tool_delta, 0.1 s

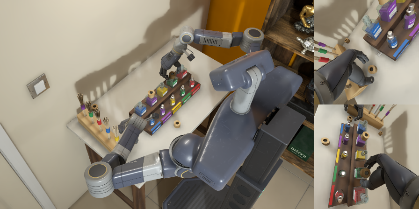R 95 1246 1120, 22 97 8, -91 23 -35, 43, tips 15 18 124, 24 76 125, 6 75 125, -10 40 66, -21 39 60. L -95 1332 811, 7 99 -12, 48 -14 -86, 55, tips 15 -12 125, 24 -82 126, 6 -82 125, -10 -40 66, -21 -39 59. Base. Camera 1382, 1 80 60, 100 -1 0

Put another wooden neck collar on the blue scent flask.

R500500500500487448500t500500500i500500500m500500500r500500500l500500500 L500500500500500500501t500500500i500500500m500500500r500500499l500500500 B500500500
